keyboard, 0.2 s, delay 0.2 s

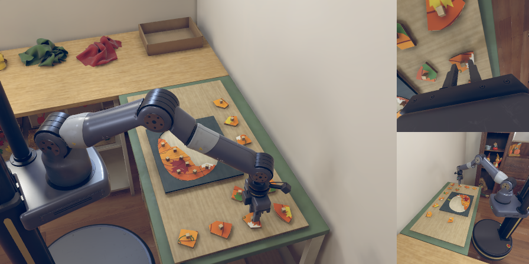R 179 1059 764, 0 100 0, 24 0 -97, 27. Base. Camera 1915, 0 67 74, 100 0 0

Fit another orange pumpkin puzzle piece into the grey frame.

> a1 f10
